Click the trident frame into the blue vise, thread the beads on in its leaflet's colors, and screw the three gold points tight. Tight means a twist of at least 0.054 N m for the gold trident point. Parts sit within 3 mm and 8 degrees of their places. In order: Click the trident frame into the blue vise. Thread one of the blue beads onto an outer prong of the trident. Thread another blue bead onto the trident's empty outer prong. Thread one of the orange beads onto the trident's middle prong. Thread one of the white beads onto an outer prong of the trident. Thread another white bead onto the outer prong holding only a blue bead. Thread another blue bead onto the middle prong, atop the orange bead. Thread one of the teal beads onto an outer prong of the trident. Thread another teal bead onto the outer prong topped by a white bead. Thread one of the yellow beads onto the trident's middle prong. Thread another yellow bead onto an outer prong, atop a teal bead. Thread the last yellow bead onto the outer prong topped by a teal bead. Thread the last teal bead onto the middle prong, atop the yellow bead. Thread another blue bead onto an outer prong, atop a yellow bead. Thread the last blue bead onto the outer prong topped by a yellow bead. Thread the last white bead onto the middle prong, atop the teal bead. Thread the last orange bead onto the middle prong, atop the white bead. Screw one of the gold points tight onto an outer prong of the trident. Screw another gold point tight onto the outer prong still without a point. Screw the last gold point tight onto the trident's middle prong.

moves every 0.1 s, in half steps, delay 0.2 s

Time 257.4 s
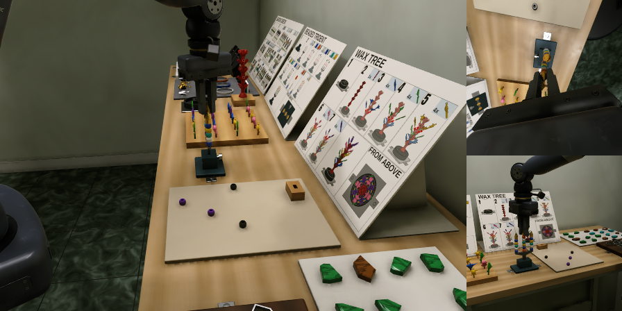C525 R485568455501600500411501455013e433471401

R500498498500610500500
R500498498500602498500
R500498498500564498500
R500498498500522500500
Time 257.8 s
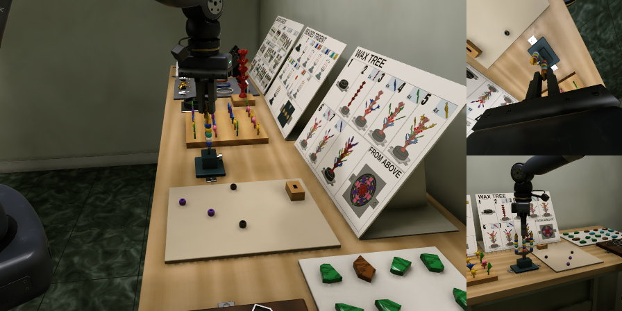C525 R486568455501600500407501536013e433471401

hold
hold
R500498498500500500510
R500498498500500500507
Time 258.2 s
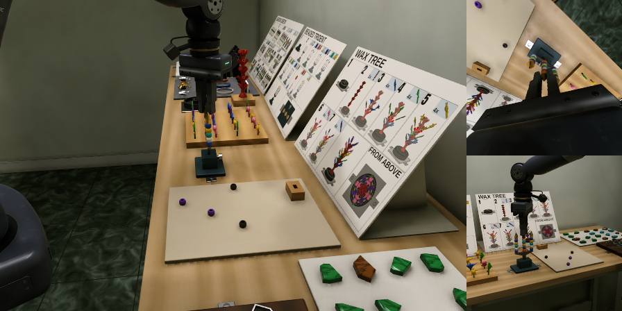C525 R486568455501600500415500552013e433471401

hold
hold
R498498498500474500500
R498498498500430500500
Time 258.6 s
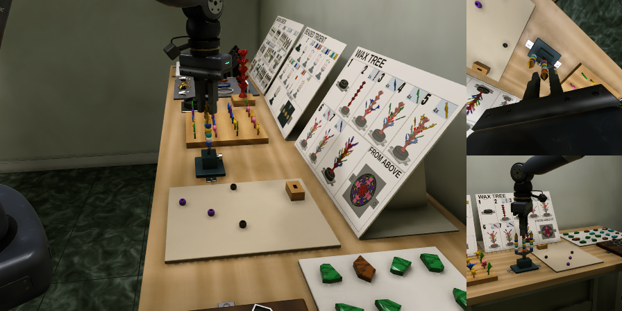C525 R486568455501600500415500552020e433471401

R500498498500400500500
R500500498500392500500
R500500498500390500500
R498498498500390500500
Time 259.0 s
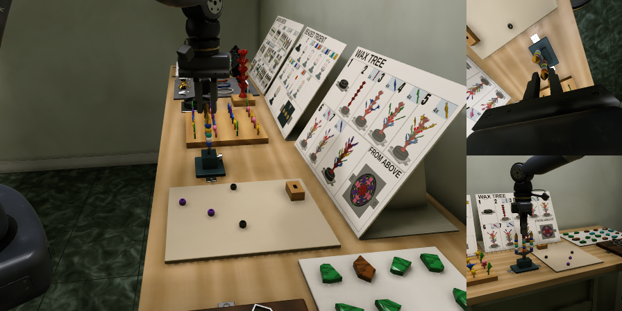C525 R486568455501600500400501500020e433471401

R500498496500390500500
R500498496500390500500
R500498498500390502500
R498498498500390502500
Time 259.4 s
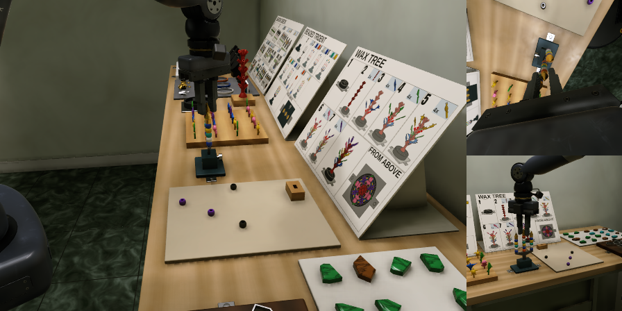C525 R486568455501600500433501426020e433471401

R500500498500390500500
R500500498500390500500
R498498498500390500500
R498498498500390500500
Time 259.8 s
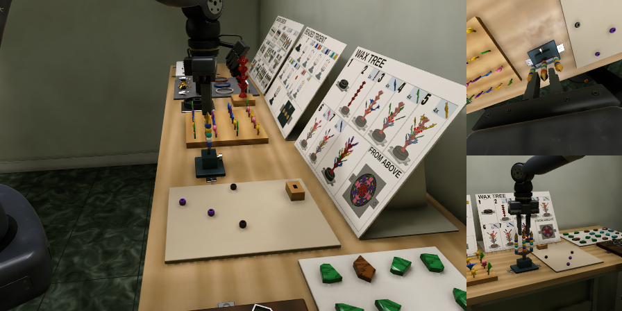C525 R486568455501600501510500401020e433471401

R500498498500390500500
R500500498500392500500
R500498498500392500500
R498498498500390500500
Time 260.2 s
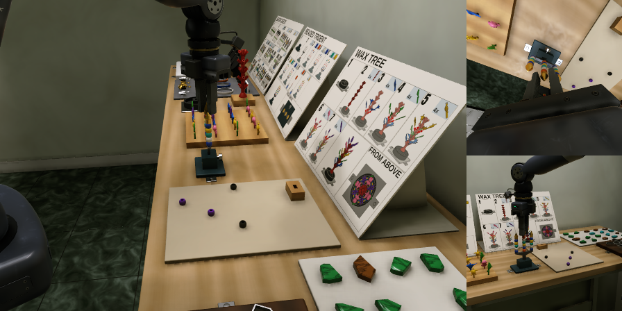C525 R486568455501600501581500441020e433471401

R500498498500388500500
R500498498500388500500
R500498498500390500500
R498500498500390500500
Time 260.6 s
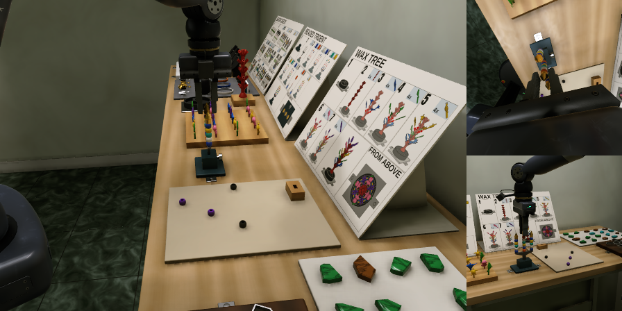C525 R486568455501600501598499520020e433471401

R498500498500390500500
R500498498500390500500
R500498498500390500500
R500498498500390500500
